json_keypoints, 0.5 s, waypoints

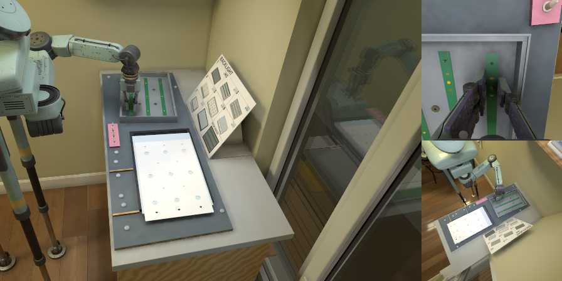R 554 201 53, -1 0 -100, -99 14 1, 17. Base. Camera 396 -1060 913, 32 71 -63, 94 -31 13
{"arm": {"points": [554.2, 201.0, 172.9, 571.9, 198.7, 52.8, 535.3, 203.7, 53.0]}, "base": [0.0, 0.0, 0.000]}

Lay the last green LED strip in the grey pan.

{"arm": {"points": [555.1, 200.5, 157.4, 580.3, 197.2, 37.3, 528.8, 204.2, 37.6]}, "base": [-0.1, 0.1, 0.000]}
